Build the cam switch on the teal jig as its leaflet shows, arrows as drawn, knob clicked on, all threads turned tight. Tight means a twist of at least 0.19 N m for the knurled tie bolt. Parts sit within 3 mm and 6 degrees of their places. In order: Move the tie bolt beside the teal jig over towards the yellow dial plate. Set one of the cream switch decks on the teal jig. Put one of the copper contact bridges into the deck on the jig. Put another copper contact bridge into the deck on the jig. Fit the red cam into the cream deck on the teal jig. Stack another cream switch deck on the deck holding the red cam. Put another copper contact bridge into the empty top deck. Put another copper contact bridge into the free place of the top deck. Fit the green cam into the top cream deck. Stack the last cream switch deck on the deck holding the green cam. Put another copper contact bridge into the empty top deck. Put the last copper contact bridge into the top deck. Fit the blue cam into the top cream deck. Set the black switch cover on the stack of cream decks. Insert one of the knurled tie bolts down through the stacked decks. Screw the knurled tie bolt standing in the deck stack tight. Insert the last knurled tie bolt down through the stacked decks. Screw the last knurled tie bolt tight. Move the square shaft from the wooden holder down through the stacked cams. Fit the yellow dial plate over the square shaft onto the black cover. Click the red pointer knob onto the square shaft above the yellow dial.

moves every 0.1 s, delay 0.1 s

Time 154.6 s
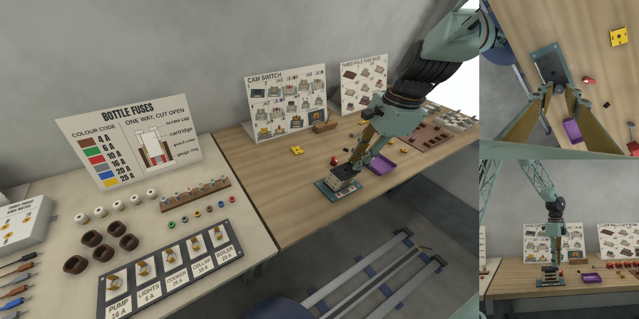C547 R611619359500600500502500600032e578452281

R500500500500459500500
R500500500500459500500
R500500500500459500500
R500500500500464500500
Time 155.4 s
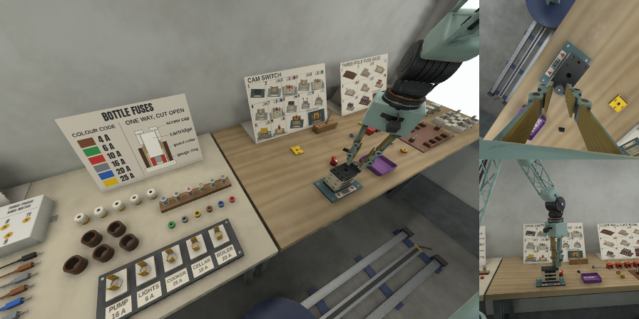C547 R611619359500600500420500559032e578452281

R500500500500508500500
R500500500500521500500
R500500500500534500500
R500500500500540500500
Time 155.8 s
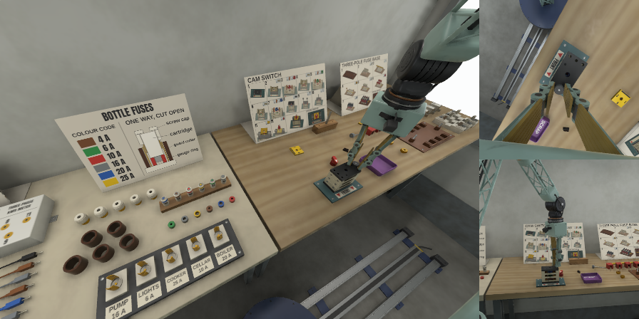C547 R611619359500600500429500571024e578452281

R500500500500541500500
R500499500500541500500
R500499500500541500490
R501499499500542500500
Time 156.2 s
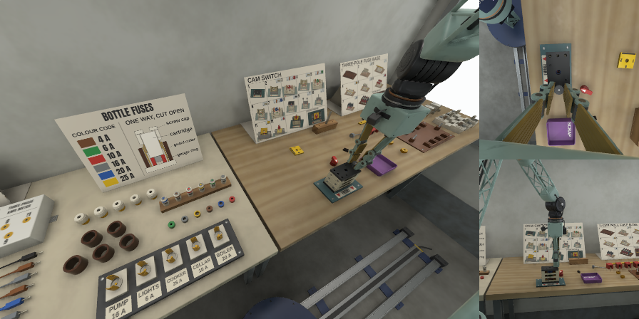C547 R611619359500600500482500598023e578452281

R501500499500542500500
R500500499500541500500
R500500499500541500500
R500500499500541500500
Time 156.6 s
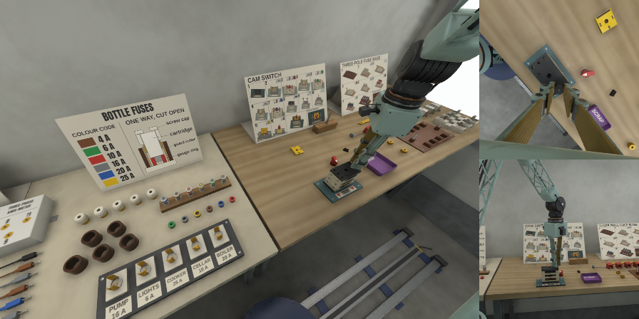C547 R611619359500600500542500591023e578452281

R500500499500541500500
R500499499500541500500
R500499499500541500500
R500499499500541500500
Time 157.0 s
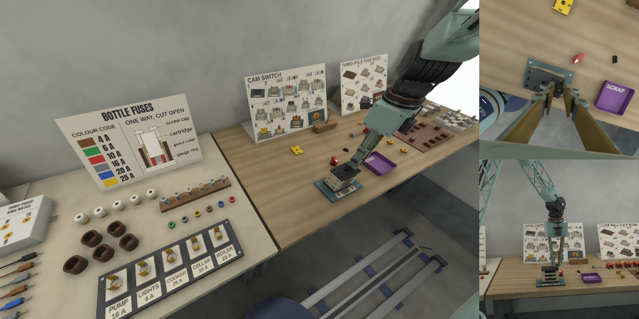C547 R611619359500600500586500551023e578452281

R500500499500541500500
R500500498500541500500
R500500498500541500500
R500500498500541500500
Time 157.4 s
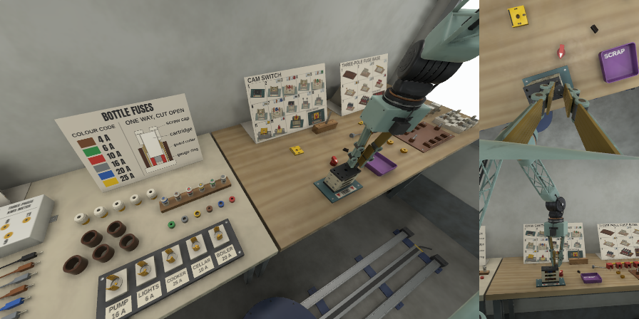C547 R611619359500600500600500492023e578452281

R499500499499541500500
R499499499499541500500
R499499499499541500500
R499499499500541500500
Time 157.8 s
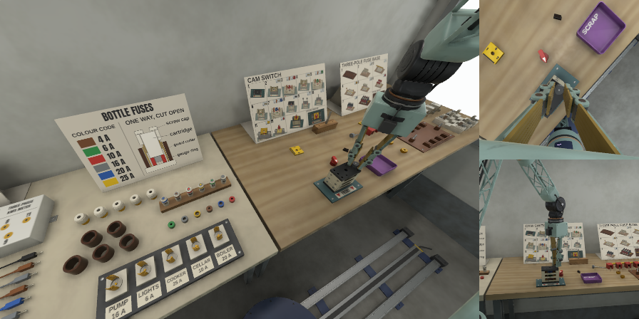C547 R611619359500600500578500437023e578452281

R499500499500541500500
R499499499500541500500
R499499499500541501500
R499499499500541501500
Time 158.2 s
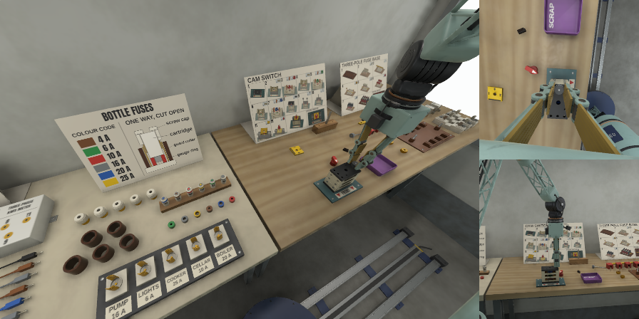C547 R611619359501600500527500404023e578452281

R499499499500541501500
R499499499500541500500
R499499500500541500500
R499500500500541501500
